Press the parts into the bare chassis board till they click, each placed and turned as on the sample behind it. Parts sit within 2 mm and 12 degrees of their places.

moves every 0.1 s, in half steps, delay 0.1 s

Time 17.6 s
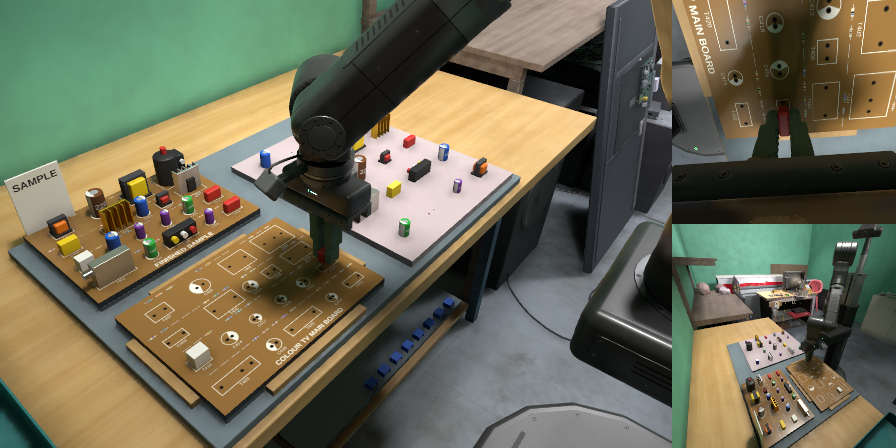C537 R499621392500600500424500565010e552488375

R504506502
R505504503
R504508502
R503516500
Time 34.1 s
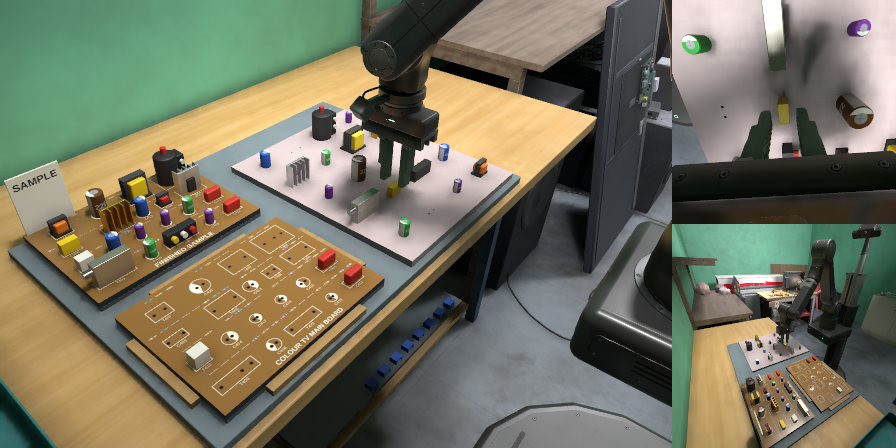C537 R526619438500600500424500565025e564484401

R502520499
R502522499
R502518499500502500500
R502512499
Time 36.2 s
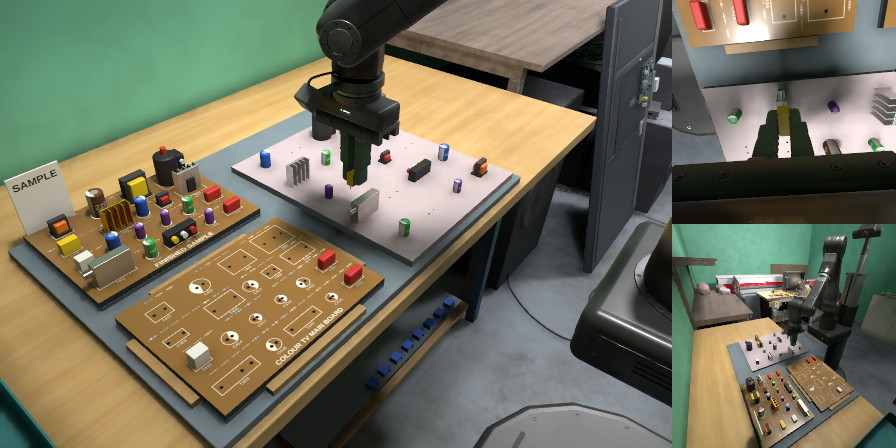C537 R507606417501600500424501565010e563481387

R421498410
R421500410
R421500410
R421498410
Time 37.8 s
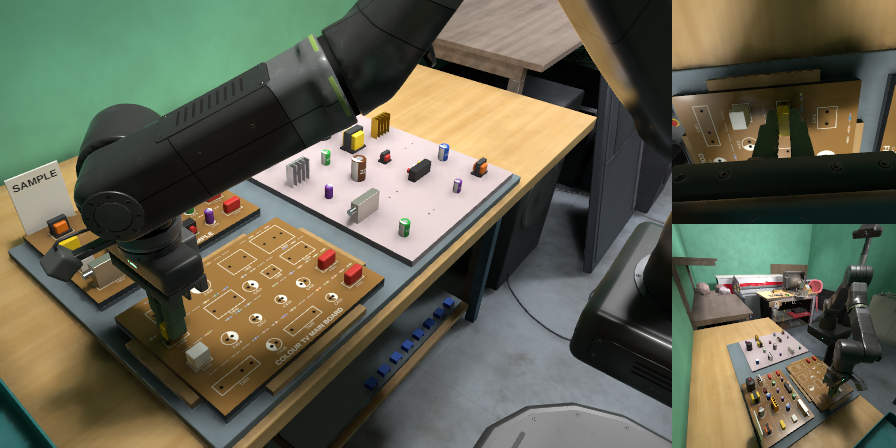C537 R454621359500600499424501565010e532511357

hold
hold
R504498502
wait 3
R502502499
R502504499500498500500
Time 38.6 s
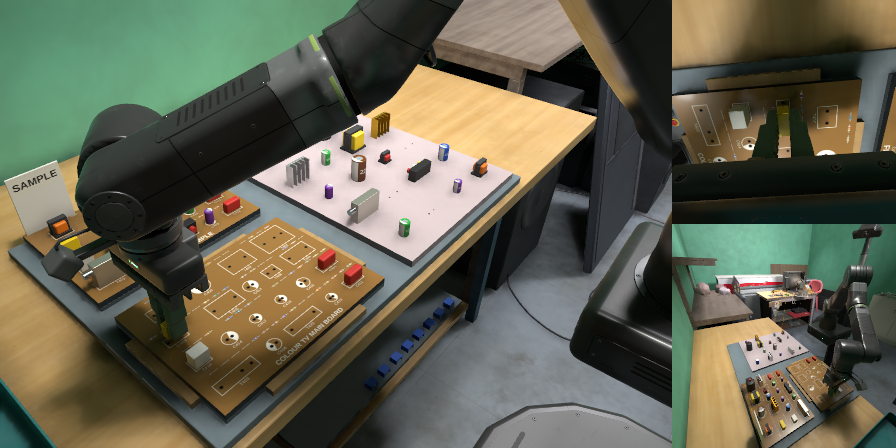C537 R454621359500600499424501565010e532511357

R503504500
R505504503
R505508503
R503514500
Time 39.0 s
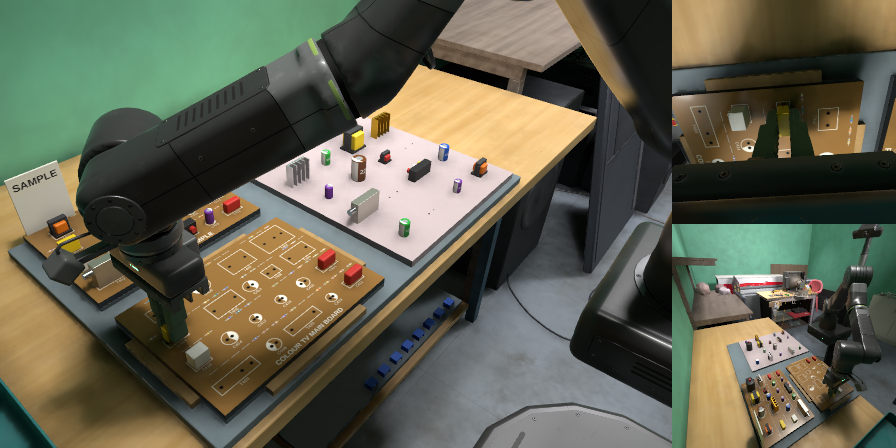C537 R454622359500600499424501565010e531512357

R503526500
R503534500
R503530500
hold
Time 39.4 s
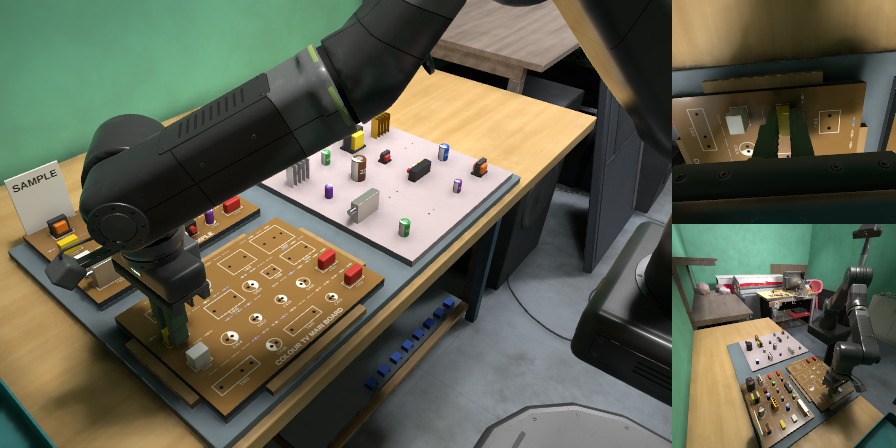C537 R454623359500600500424500565010e531513357

hold
R503518500
R503506500
R503500500
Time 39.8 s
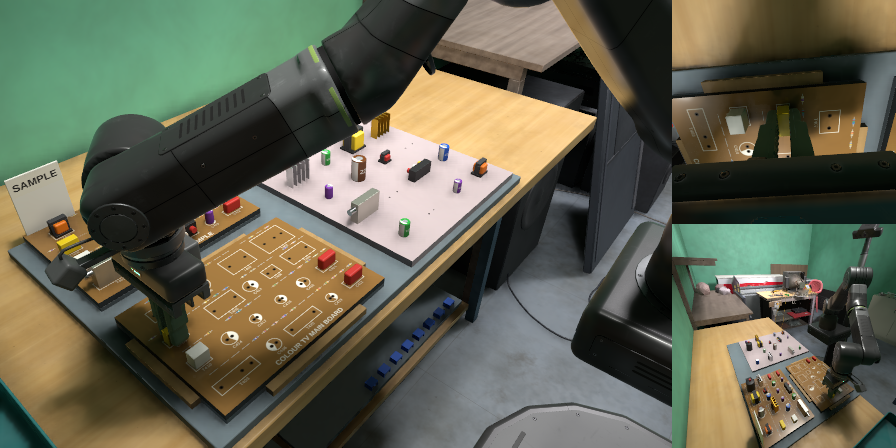C537 R454623359500600500424500565010e531513357

R503496500500500500500
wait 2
R503496500500500500510
hold
R503498500
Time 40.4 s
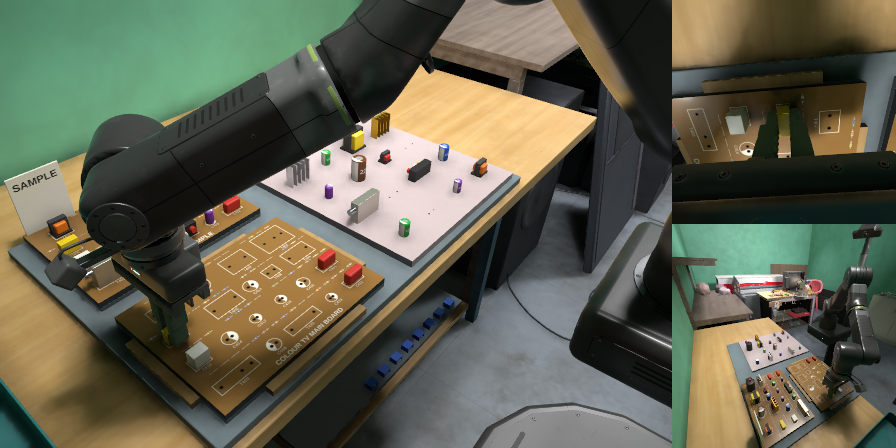C537 R454623359500600499424500565010e531512357

hold
hold
R501496502
R503484503
R508468509
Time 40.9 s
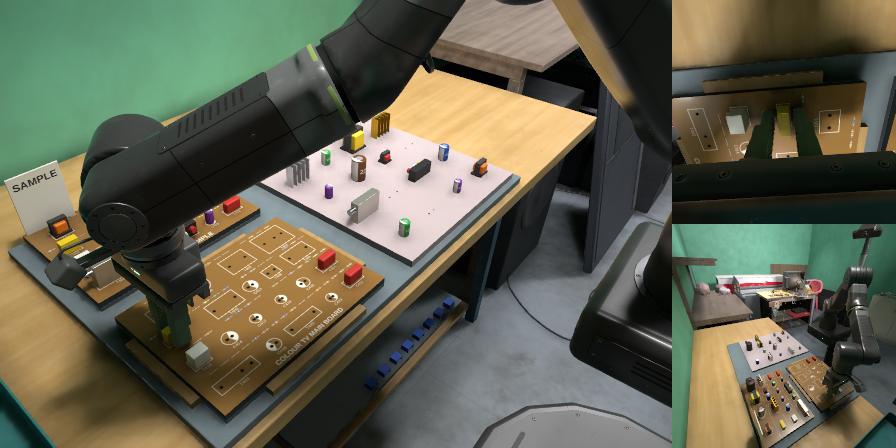C537 R454623359500600500424500565020e531512357

R524446532
R540432560500500500510
R557448586
R566476596
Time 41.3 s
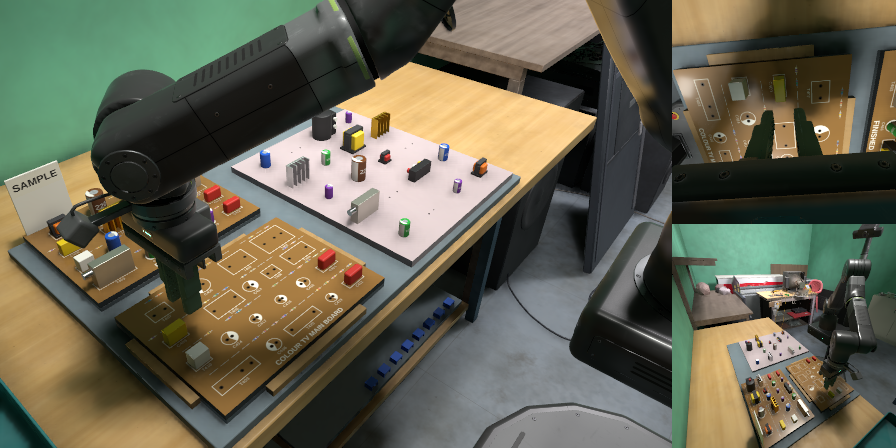C537 R459613366500600500424500565020e537504361

R568494602
R569498604
R571498602
R570498601
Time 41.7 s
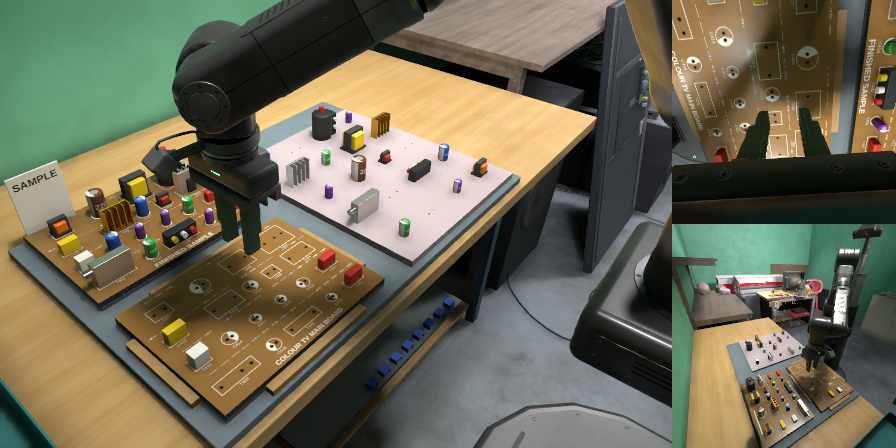C537 R474610388500600499424501565030e545494373

R568498602
R569498604
R569498604
R568500602
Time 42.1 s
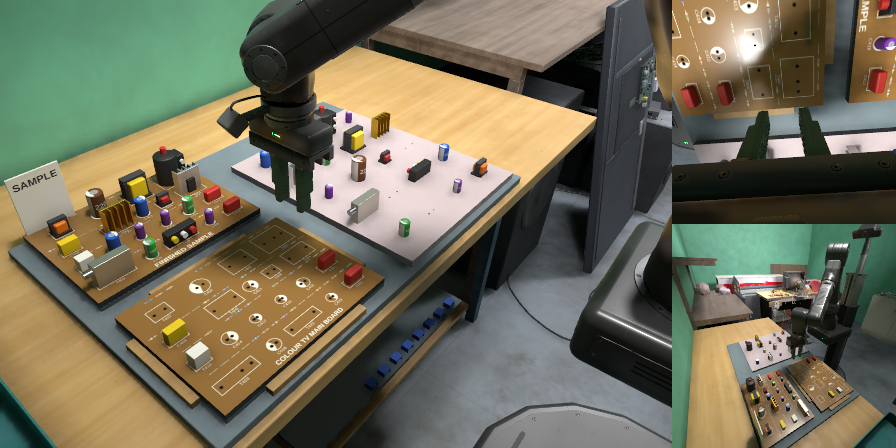C537 R489610411500600499424501565030e552489385

R568498602
R571498602
R570498601
R568500602
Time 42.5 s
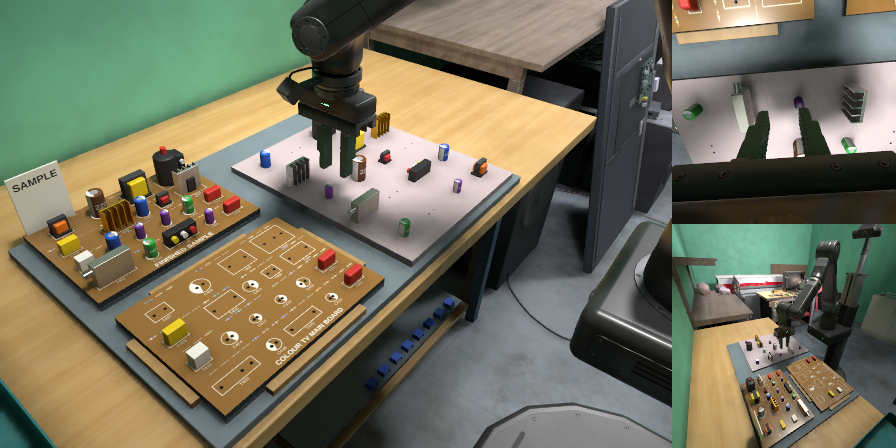C537 R504610434500600499424501565030e558487396

R568500602
R566504599
R554522583
R542540562
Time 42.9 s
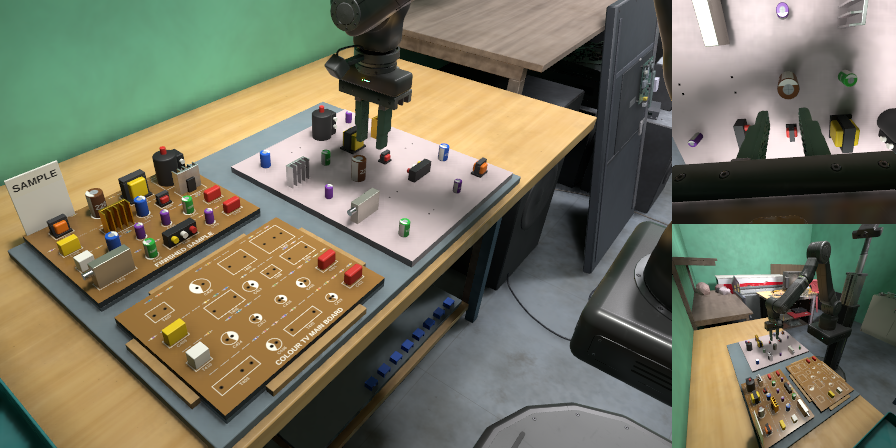C537 R519610457500600499424500565030e564487409

R526540533
R510528512
R503514500
hold
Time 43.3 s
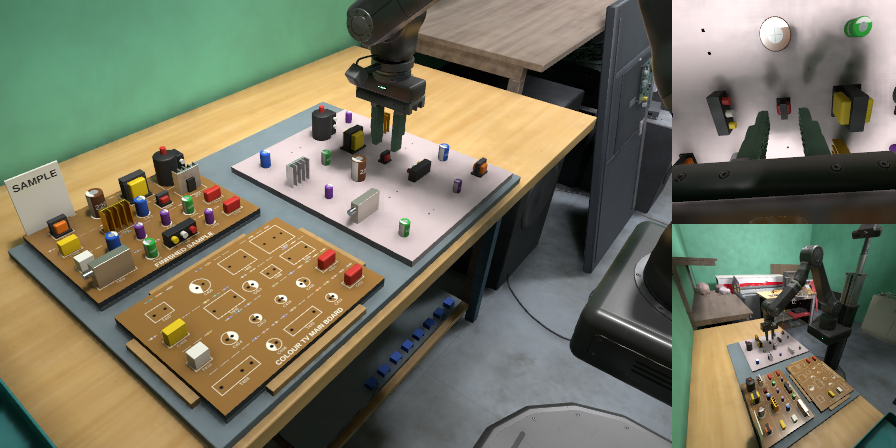C537 R525618466500600499424501565030e563491416

hold
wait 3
R499498498
hold
R500500497
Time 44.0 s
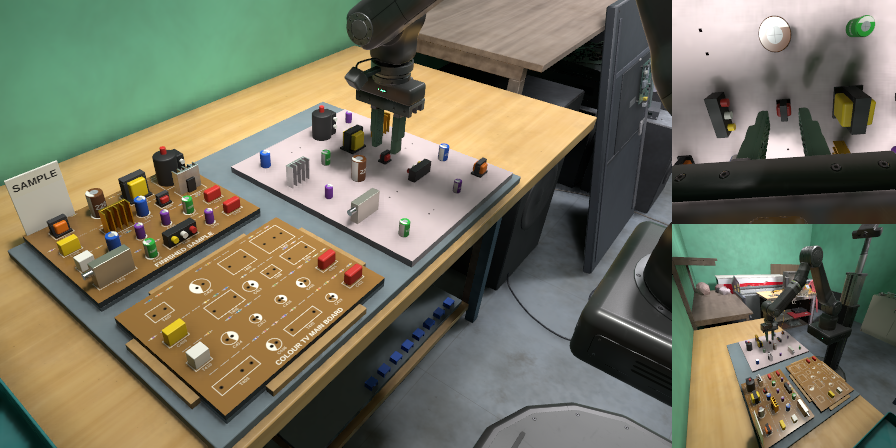C537 R525619465500600500424500565030e562492416

hold
hold
R502508499
R502518499
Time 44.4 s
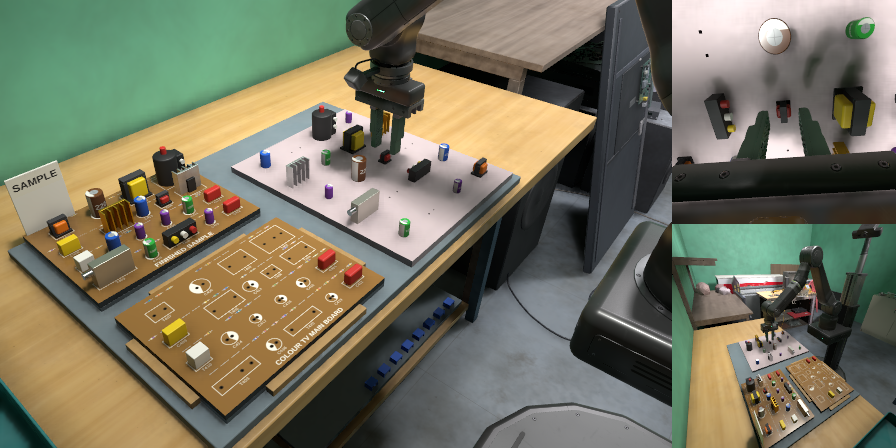C537 R524619465500600500424500565030e562492416

R502522499
R502518499
R502512499
R502504499500500500469
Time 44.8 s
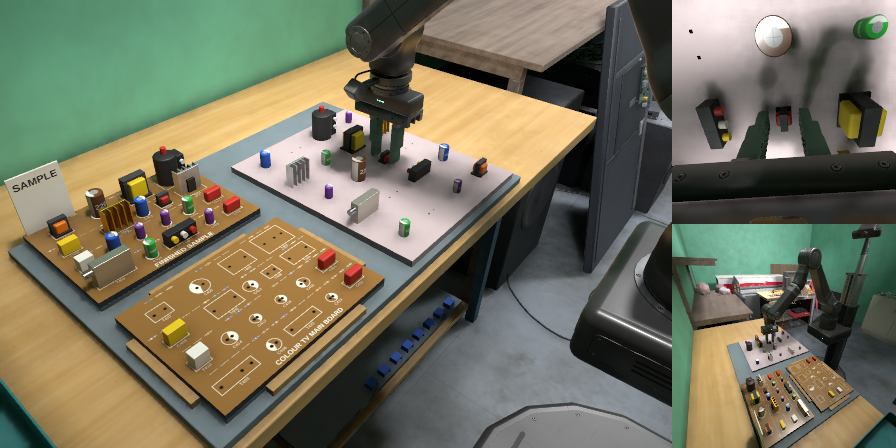C537 R524624465500600500424500565030e560494418

R502500499
hold
hold
hold
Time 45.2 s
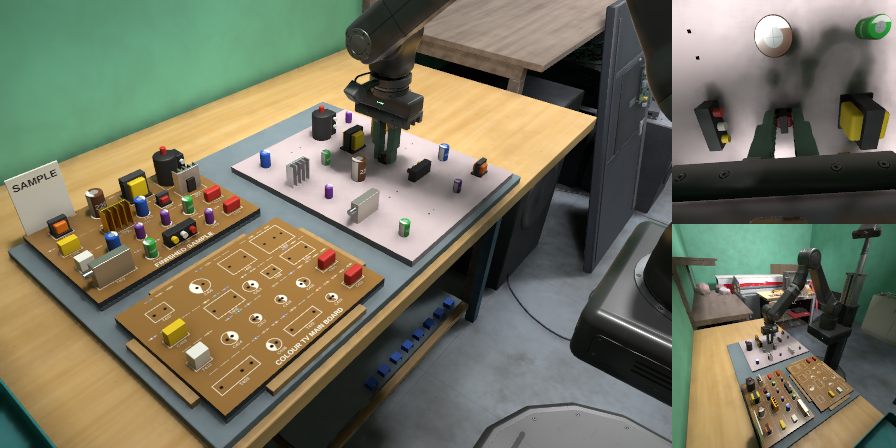C537 R524624465500600500424501565016e560494418

hold
R502496499
R502482499
R499464496
R490434479
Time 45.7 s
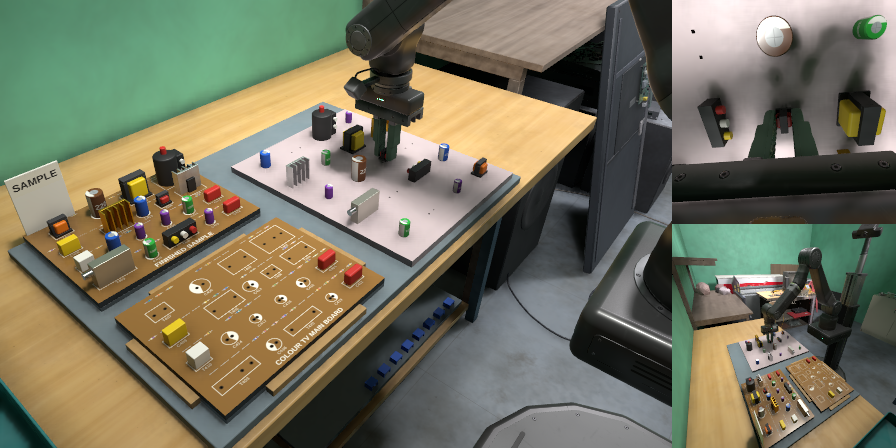C537 R525622465500600500424501565015e561493418

R477416457
R459430424
R443456399
R434480388
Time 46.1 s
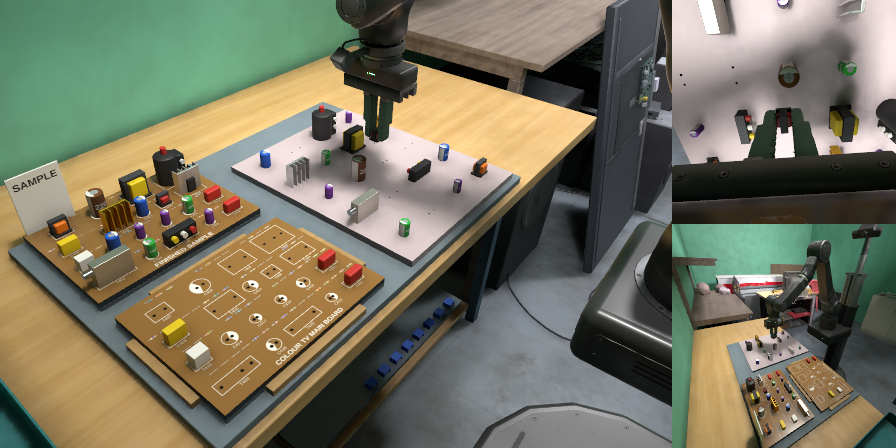C537 R517607453500600500424500565015e565485407

R436494387
R436500387
R437500386
R436498387
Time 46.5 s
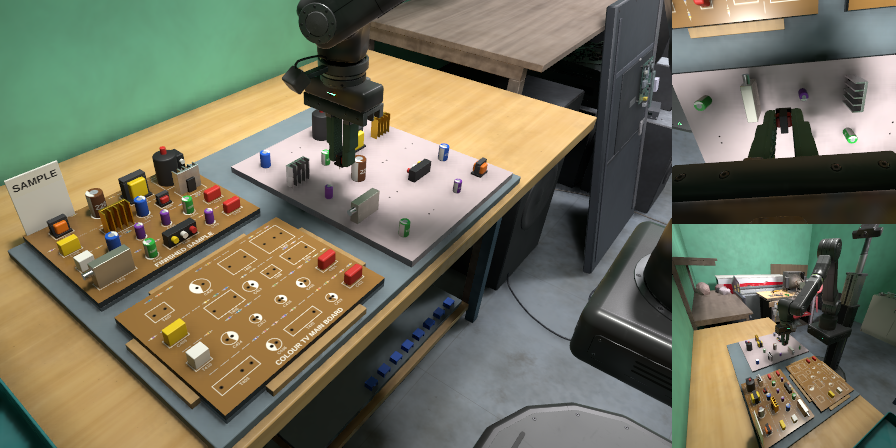C537 R502606428501600500424501565015e561484394

R437500388
R437510388
R438524390
R447550403
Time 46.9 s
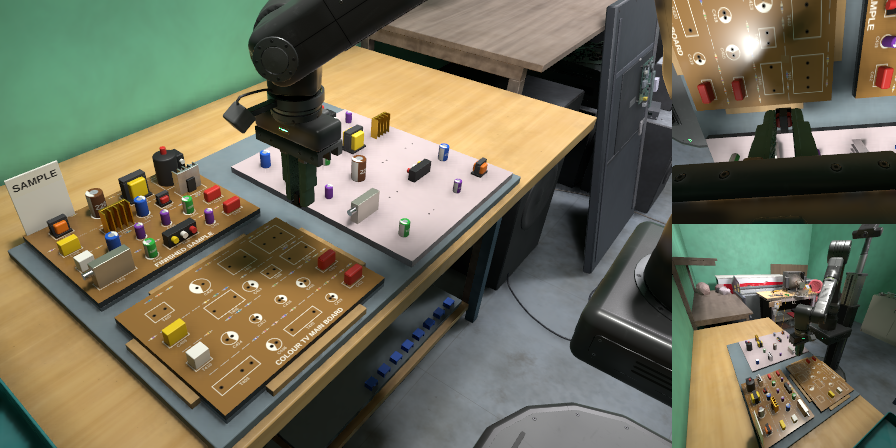C537 R488607402501600500424501565015e554487381

R458568426
R477556457
R493534485
R502512499
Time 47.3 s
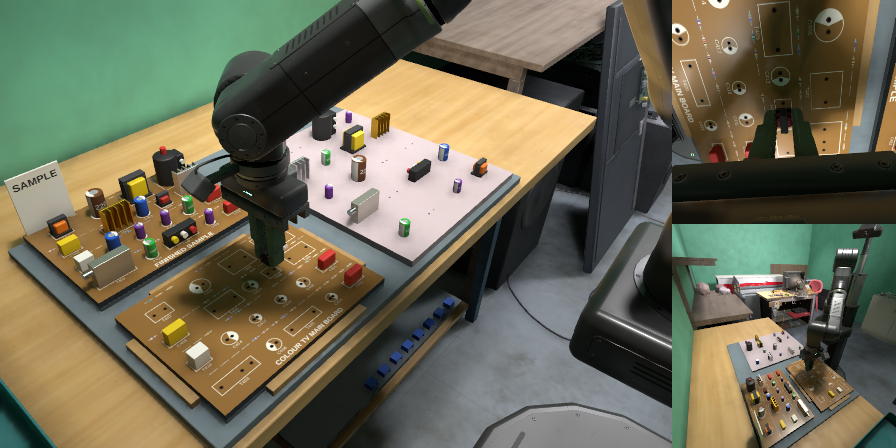C537 R480620389501600500424501565015e544495373

hold
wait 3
R504498502
hold
hold
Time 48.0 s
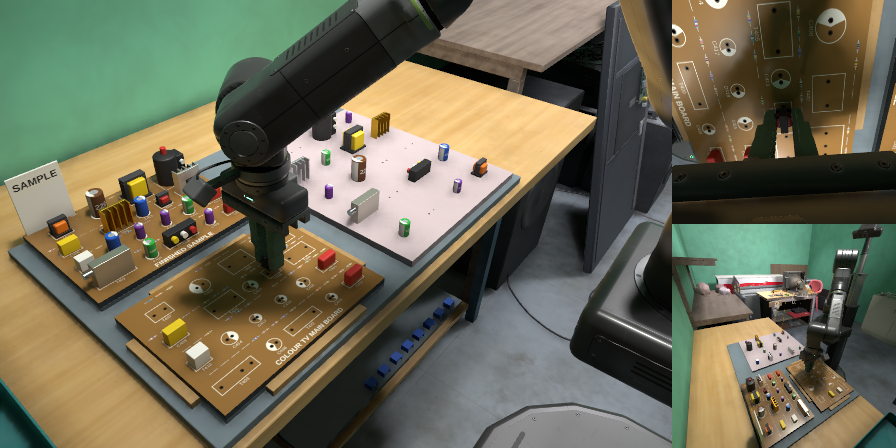C537 R480621389500600499424501565015e543496373

hold
R502504499
R500508497
R501506502
R505502506501502502500
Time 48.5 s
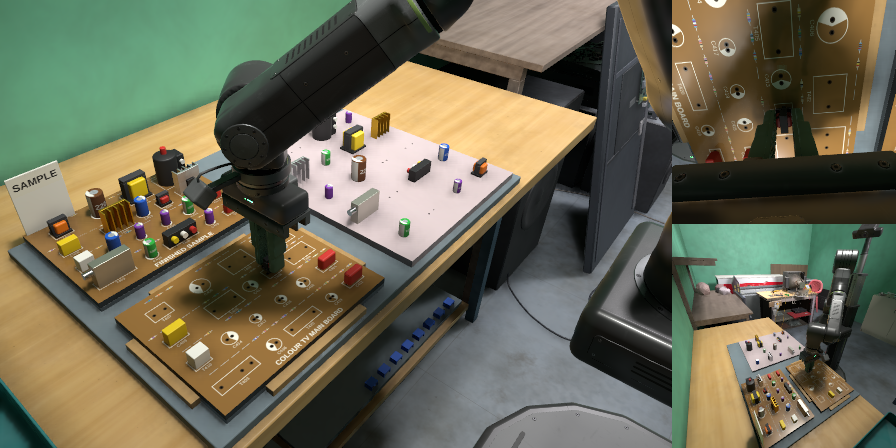C537 R480622388501600500424501565015e542497373

R505506503
R503512500
R503522500
R503526500
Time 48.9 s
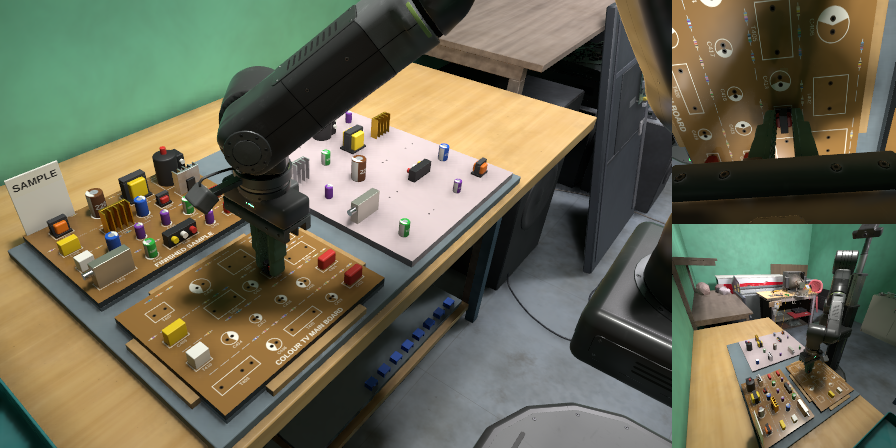C537 R480623389500600500424500565015e542497373

R503530500
hold
hold
R504518502
